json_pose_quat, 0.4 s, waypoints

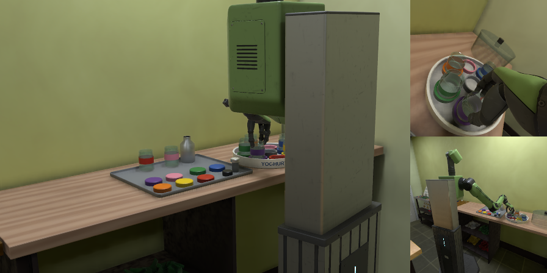R 482 -532 88, 1 -1 -100, 0 -100 1, 46, tips 15 15 124, 24 76 125, 6 75 125, -10 43 55. Base. Camera -599 920 496, 67 -72 -21, -74 -68 -3
{"arm": {"position": [0.482, -0.532, 0.088], "rotation": [0.003, 1.000, 0.000, 0.004], "gripper": 0.046, "thumb": [0.015, 0.015, 0.124], "index": [0.024, 0.076, 0.125], "middle": [0.006, 0.075, 0.125], "ring": [-0.010, 0.043, 0.055]}, "base": [0.000, 0.000, 0.000]}

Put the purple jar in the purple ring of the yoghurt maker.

{"arm": {"position": [0.482, -0.525, 0.118], "rotation": [0.002, 1.000, -0.016, 0.003], "gripper": 0.063, "thumb": [0.015, 0.007, 0.124], "index": [0.024, 0.086, 0.125], "middle": [0.006, 0.086, 0.125], "ring": [-0.010, 0.041, 0.060]}}
